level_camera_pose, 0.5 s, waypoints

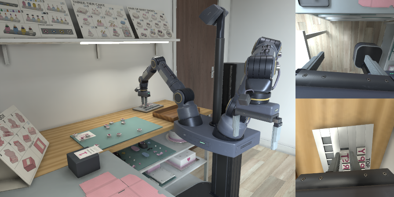R -48 483 1792, 0 100 1, -75 0 66, 25. L 324 287 599, 0 100 0, -58 0 82, 110. Base. Camera 1339, -1 23 97, 100 4 0
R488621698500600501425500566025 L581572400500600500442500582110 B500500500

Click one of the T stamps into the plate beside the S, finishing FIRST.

R488626698500600501425500566000
